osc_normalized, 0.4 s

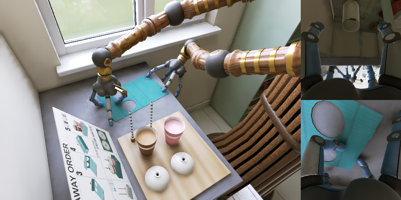R 801 -135 858, 4 1 -100, 99 15 4, 56, tips 0 -35 165, 143 0 160, 2 41 169, -146 0 158. L 502 -317 810, 59 39 -71, -81 31 -50, 195, tips 0 110 179, 110 0 179, 0 -110 179, -110 0 179. Base. Camera 628 513 1585, -4 -67 -74, -100 5 1

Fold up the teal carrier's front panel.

[-0.003, -0.003, 0.012, 0.028, -0.175, -0.001, 0.58, 0.000, 0.000, 0.000, 0.000, 0.000, 0.000, -0.011, -0.025, -0.023, 0.000, 0.000, 0.000, 0.000, 0.000, 0.000, 0.000, 0.000, 0.000, -0.89, 0.000, 0.000, 0.000, 0.000, 0.000, 0.000, 0.006, 0.004, 0.001, 0.000, 0.000, 0.000, 0.000, 0.000, 0.000]
